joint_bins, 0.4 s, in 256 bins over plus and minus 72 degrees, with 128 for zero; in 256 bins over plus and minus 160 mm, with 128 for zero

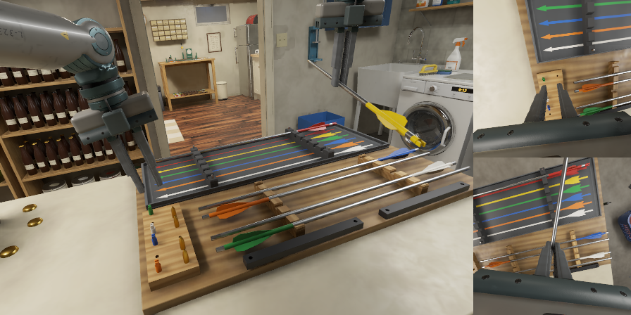R joints 129 54 -120 90 -72 90 65, 624 -430 256, 7 -2 -100, -56 -83 -2, 8. L joints 106 17 -111 74 -62 73 39, 694 41 120, -5 -17 -98, -21 -96 18, 24. Torso joints 711. Base. Camera 202 128 373, 78 -47 -42, -54 -84 -7

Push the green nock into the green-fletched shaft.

115 118 133 109 124 121 60 0 128 124 125 126 125 130 130 49 128 128 128 128
